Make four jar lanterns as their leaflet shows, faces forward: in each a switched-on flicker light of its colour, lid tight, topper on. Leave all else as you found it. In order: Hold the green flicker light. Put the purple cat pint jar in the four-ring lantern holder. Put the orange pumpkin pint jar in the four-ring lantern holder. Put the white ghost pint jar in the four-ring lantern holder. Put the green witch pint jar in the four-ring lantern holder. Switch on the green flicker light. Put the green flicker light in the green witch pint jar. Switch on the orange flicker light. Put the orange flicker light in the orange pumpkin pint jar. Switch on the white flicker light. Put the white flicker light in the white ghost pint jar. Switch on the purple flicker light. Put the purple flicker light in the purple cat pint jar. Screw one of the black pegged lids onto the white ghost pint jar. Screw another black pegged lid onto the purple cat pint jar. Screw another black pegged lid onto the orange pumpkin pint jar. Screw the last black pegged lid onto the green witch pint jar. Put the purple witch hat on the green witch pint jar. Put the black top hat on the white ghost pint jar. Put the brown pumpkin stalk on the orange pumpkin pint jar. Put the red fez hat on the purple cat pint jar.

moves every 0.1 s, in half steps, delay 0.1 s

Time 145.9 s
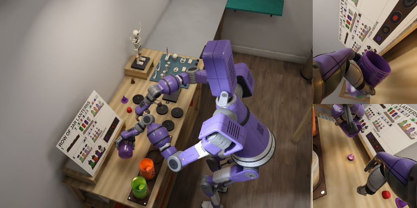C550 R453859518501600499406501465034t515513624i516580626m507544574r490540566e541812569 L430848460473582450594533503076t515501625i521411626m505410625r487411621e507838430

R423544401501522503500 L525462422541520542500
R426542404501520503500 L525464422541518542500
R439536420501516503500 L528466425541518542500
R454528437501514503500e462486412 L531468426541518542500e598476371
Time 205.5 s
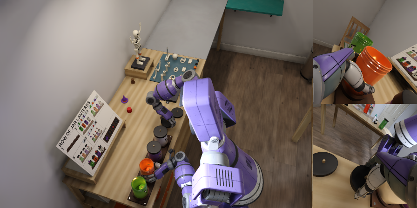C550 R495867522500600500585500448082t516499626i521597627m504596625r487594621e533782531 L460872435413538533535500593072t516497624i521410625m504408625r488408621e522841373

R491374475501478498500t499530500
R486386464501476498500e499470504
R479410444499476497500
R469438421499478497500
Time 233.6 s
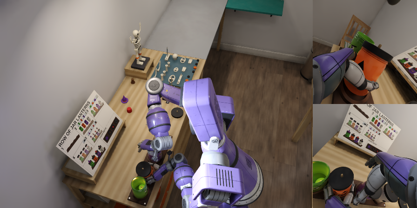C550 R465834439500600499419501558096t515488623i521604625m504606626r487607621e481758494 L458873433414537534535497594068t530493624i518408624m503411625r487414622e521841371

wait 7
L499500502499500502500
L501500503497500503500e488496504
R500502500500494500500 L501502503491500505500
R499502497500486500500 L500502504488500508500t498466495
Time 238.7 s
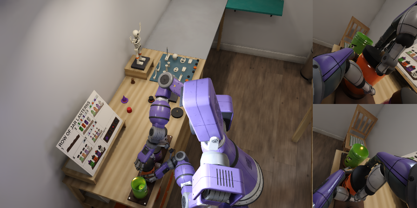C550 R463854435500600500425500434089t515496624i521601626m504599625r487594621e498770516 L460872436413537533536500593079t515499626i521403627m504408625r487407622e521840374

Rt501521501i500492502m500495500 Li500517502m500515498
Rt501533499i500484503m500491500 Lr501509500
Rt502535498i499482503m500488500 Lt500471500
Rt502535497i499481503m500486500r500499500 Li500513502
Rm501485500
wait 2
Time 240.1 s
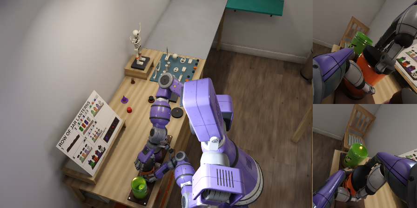C550 R463854435500600500421500439082t512501625i522599627m505598625r487595621e499772516 L460872436413537533536500593077t516499626i521404627m504409625r488408621e520840374

R499508502500544500500t510535497i497483502r500495501e490530487
R499508504501544498500t515535498m498485500r500494501
R499508504501538498500t519536498i496485502m496485500
R499506504501530498500t522537498
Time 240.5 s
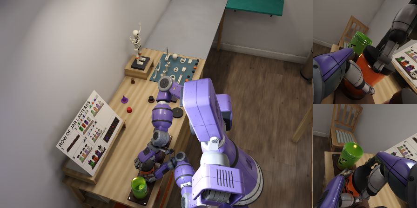C550 R462854434499600499408499460082t504501624i523596627m507599625r487595622e498777514 L460872436414537535537500593077t514499625i521404627m504409625r488408622e520840373

R500506504501522498500t523537498i495486502
Lt504471500m500513499r499509500
Rt522537497i496482502m499487500r500502500
L501500503498494499500
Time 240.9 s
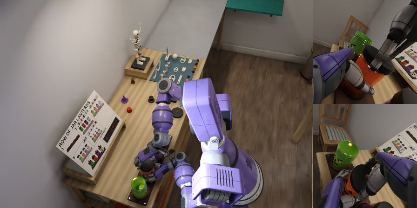C550 R462854435500600500404500471082t508501624i522599626m504597625r487592622e497779513 L460872436414537535538500593077t513499625i521405627m504409626r488408622e520841372

Rt523538496r500501500
R501506498500506500500i497484502r501496500 Lt505471500i499513502r500507500
hold
R501504496500510500500t521538496i496483502m500488499r500499500
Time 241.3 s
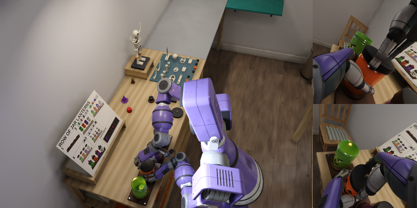C550 R462854435500600500404500471082t510501624i521598626m503597625r487594622e497779513 L460872436414537535538500593076t514499625i521404627m504410626r487409622e520841372

R500504496498516499500r500504500
R500506496498522499500 Lt505472500i499516502
R499504497499524502500t520538496r500498500
R499504497499522502500
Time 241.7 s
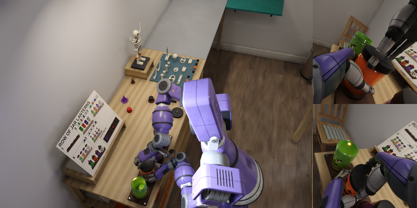C550 R462854435501600501403501475082t512501625i521598626m503597625r487594622e496780512 L460872436414537535538500593077t514498625i521403627m504410626r487409622e520841372

R499504497497518501500
R499504497498514499500t522538496m499488500r500501500
Rr500503500
Rt514536496r501500500 Lt507472500i499512502
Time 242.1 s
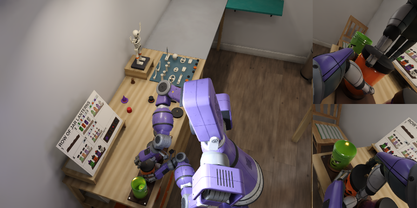C550 R463854435500600500402500483082t512501625i521599626m503597625r487592622e495781511 L460872436414537536539500592076t514498625i520405627m504410626r487409622e520841372

Rt504534496r501494500
Rt502526499i498488502m501490500r500497500 Lt505479501i500510502m499509499r500505500
Rt501509500i499496501m500497500r499500500 Lt502493501i500506501m500503500r500502500
Rt501500500i500501500m500501500r500502500 Lt500501500i500503501m500499500r500499500
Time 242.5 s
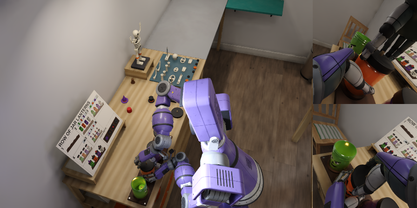C550 R462854435500600500401500485080t524502625i520598626m502597625r487593622e495782510 L460872436414537535538501593078t514499625i520402627m504410626r487409622e520840373

R499504502t502499500i500501500m500501500r500502500 Li500503501m500498500r500498500
Rt502499500i500501500m500502500r500503500 Lt501499501i499501501m500497500r500497500
R499502502t501499500i500501499m500502500r500503500 Lt501500501i499501500m500497500r500497500
Rt499494500i500502499m500505500r500507500 Lt501503500i499499500m500494500r500494500
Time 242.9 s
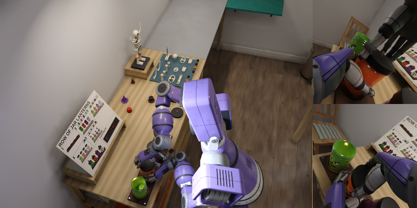C550 R462854435500600500401500486086t525499625i520601626m502599625r487596622e495782510 L460872436414538533536500593084t513503625i521400626m504408626r487407622e520840373

Rt495488498i501504499m501507500r500510500 Lt502503499i500497499m500490499r500492500
Rt493490498i501506498r500507500 Lt503503499i500495498r500493500
Rt493495499i501506498m502502500r501504500 Lt503503499i500495498
Ri500503499 Lt501501500i500495498
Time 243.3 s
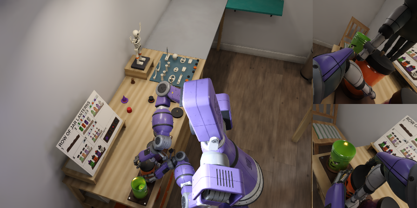C550 R462855435500600500401500487096t520489623i521603625m503606625r487606622e495782510 L460872436413538533536500593095t514508624i521397625m504398626r487398622e520840374

Li501495498
Rt499500500 Li501495498
Rt499500500
hold
hold
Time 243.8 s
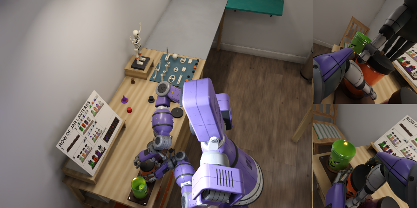C550 R462855435500600500401500487096t516488623i521606624m504606625r488607622e495782510 L460872436413538533535500594096t515509624i521394624m504397625r487397622e520840374

hold
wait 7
R500490500500490500500
R501476503500478500500e509470514
R506458511503464499500e521446530
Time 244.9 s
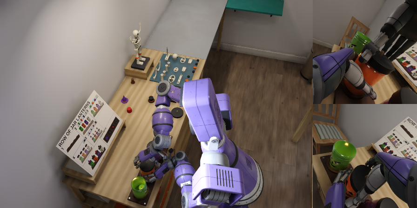C550 R462853435500600500402500482096t515488623i521606624m504606625r488607622e495781511 L460872436413538533535500594096t515509624i521394624m504397625r487397622e520840374

R517446522504452495500e537432543
R532440545506452490500e559428551 L504492500
R544442567510460487500e580428559 L510482497i500496498
R550452591510472485500e600442557 L518464492500502500500
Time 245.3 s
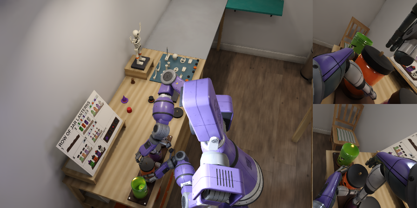C550 R467842442504600505412506453096t515488623i521606624m504606625r488607622e502769519 L460871436413538533535500594096t515509624i521394624m504397625r487397622e521840374

R548468607510480485500e623474559 L527450487500504500500i500498499e525510469
R538480622510482487500e642504554 L536436480500514500500i500499500e545516447
R527490629506480490500 L541430473498524499500i500501500e536512424
R515496635503478493500 L533422466496534505500i500501501
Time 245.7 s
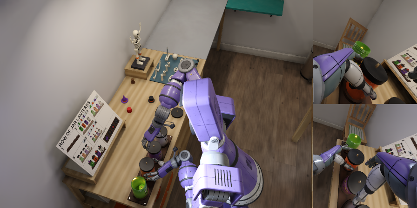C550 R476836464511599512421516441096t515488623i521606624m504606625r488607622e527762531 L467860433416539539542500591096t515509624i521395624m504397625r487397622e525842368

R507504634500476496500 L517420462493536512500i500502501
R497510639495476496500 L488422459492526520500
R489510636493476497500 L457430455490512524500
R482510637488476497500 L430444442495500519500e449478443
